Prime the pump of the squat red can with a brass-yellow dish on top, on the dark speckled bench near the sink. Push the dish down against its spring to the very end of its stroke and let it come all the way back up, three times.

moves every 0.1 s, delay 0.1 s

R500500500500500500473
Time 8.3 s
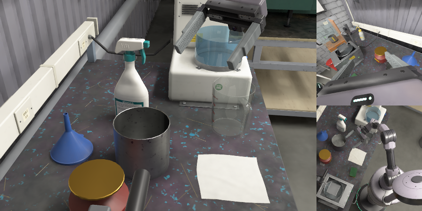C532 R522563394445552435425502566110e592473389

R495501497501501499500
R488503493504504497460
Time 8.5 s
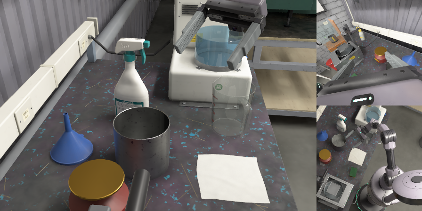C532 R521564393445553436425502566110e591473389

R479506488507506495460
R471509483509508494460
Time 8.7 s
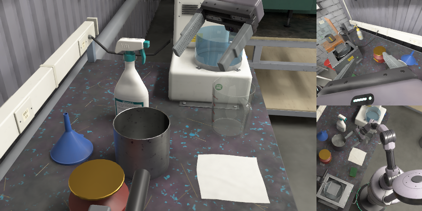C532 R517565391444558441428502570074e590471385

R465513479510510492460
R462516477511512491460
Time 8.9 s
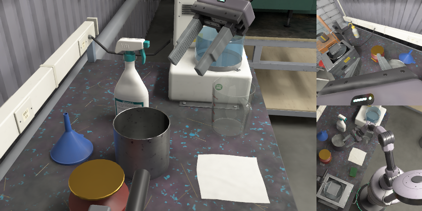C532 R509568386444565449433501574035e587468379

R461519476512513491465
R461523476513512491500
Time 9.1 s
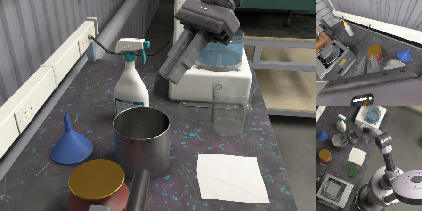C532 R501572381444573460440499580000e582466372

R462528478513512492500
R463532480512512492500
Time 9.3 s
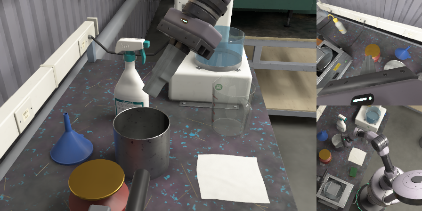C532 R493578376447580471447495585000e577467366

R467534483511511493500
R471534487510509494500
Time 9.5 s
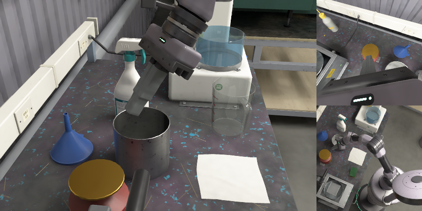C532 R485586372450585482453491588000e570471361

R477529491507506496500
R483522494
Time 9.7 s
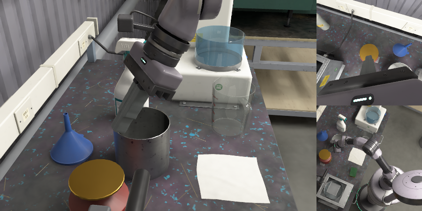C532 R480592370452587489457488589000e565476358

R491514497501501500500
R497506499
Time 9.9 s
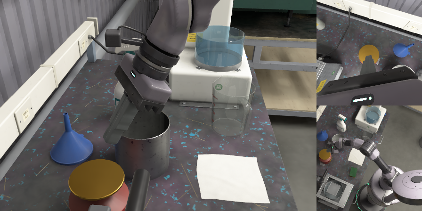C532 R478596369453587489457488590000e562478358

hold
hold
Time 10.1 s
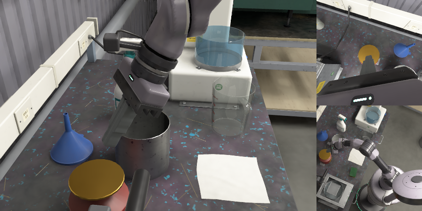C532 R478596369452587490458488590000e562479358

R498501500
R494507499
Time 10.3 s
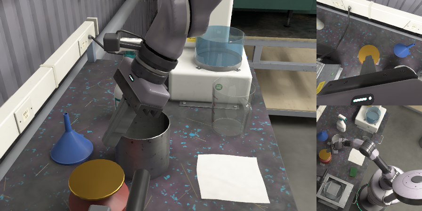C532 R477596369452587490458487590000e562479358

R489514497
R485522496
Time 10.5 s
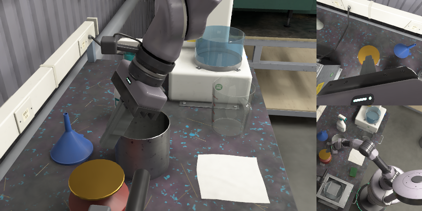C532 R475599368453587490458488590000e560482358

R483527497
R488526498
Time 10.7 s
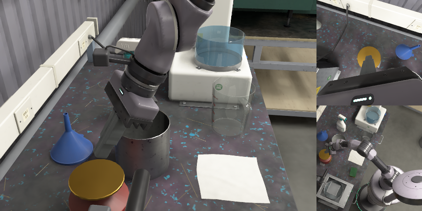C532 R472605368453588490457488590000e556488358

R493523499
R497519499
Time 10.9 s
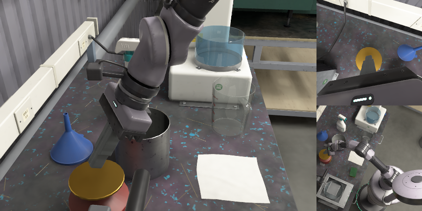C532 R470610367453588490457488590000e554492358

R499516500
R500514500
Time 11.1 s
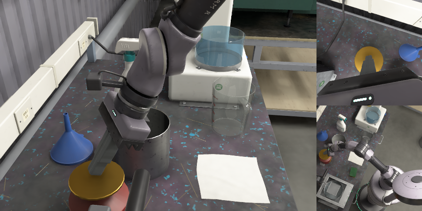C532 R470614367453587490458488590000e553495358

R500513500
R500510500
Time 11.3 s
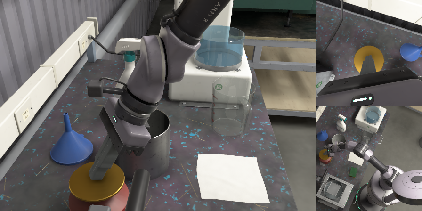C532 R470617367452587490458487590000e552497359

R500507500
R500506500
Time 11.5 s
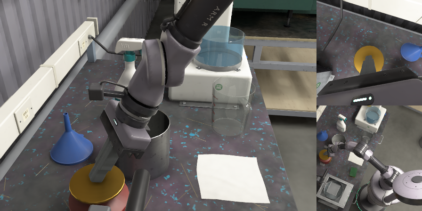C532 R470617367452587490458487590000e552497359

hold
hold
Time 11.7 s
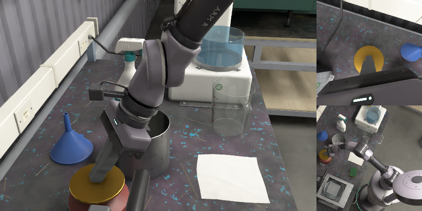C532 R470617367452587490458487590000e552497359

R500501500
R500496500
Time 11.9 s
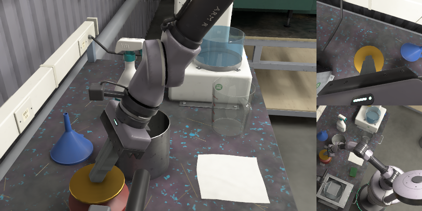C532 R470617367452587490458487590000e552497359

R500490500
R500487500
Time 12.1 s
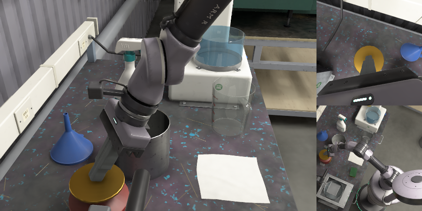C532 R470615367452587490458487590000e552495358

R500491500
R500497500
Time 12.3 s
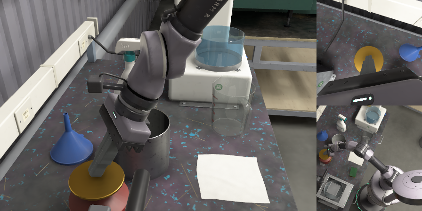C532 R470613367452587490458487590000e553494358

R500504500
R500510500
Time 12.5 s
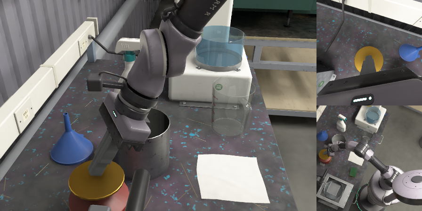C532 R470613367452587490458487590000e553494358

R500513500
R500513500
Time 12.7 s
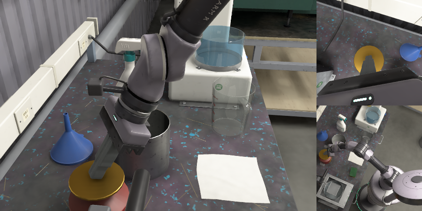C532 R470616367452587490458487590000e552496359

R500509500
R500507500
